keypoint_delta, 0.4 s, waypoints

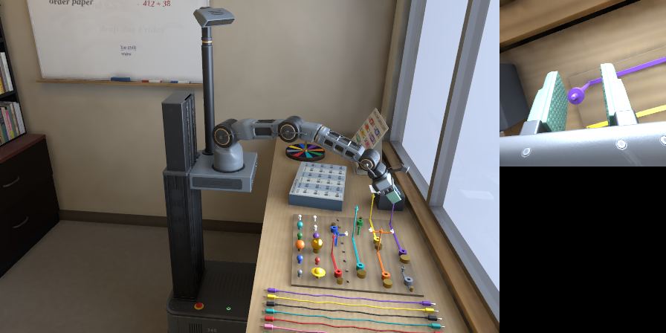R 591 756 1427, 60 78 -18, -28 0 -96, 36. Base. Camera 896, 0 40 92, 100 -1 0

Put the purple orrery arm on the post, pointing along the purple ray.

R502526502496501489502501509
